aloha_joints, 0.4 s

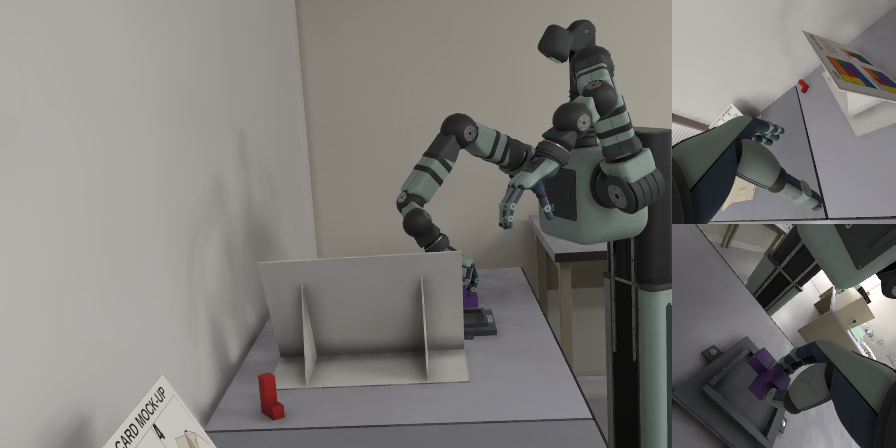R joints 123 -15 3 86 -54 -56 -101, 399 -22 90, 0 0 -100, -91 41 0, 21, tips 13 22 104, 20 55 105, 6 55 105, -8 36 47. L joints 160 -2 -55 102 -50 -26 -9, 468 402 340, 0 -1 -100, -100 0 0, 81, tips 13 10 103, 18 -89 104, 3 -89 105, -11 -90 102. Torso joints 701. Base. Camera 1295 1764 655, -31 -93 -19, -94 33 -8
[2.797, -0.031, -0.952, 1.780, -0.881, -0.456, -0.150, 1.00, 0.013, 0.010, 0.103, 0.018, -0.089, 0.104, 0.003, -0.089, 0.105, -0.011, -0.090, 0.102, 2.154, -0.261, 0.054, 1.493, -0.949, -0.979, -1.770, 0.26, 0.013, 0.022, 0.104, 0.020, 0.055, 0.105, 0.006, 0.055, 0.105, -0.008, 0.036, 0.047, 0.701, 0.000, 0.000, 0.000]

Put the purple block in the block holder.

[2.797, -0.030, -0.952, 1.780, -0.881, -0.456, -0.150, 1.00, 0.013, 0.010, 0.103, 0.018, -0.089, 0.104, 0.003, -0.089, 0.105, -0.011, -0.090, 0.102, 2.150, -0.264, 0.051, 1.495, -0.945, -0.972, -1.778, 0.08, 0.014, 0.036, 0.101, 0.019, 0.048, 0.103, 0.005, 0.048, 0.102, -0.008, 0.036, 0.047, 0.702, 0.000, 0.000, 0.000]
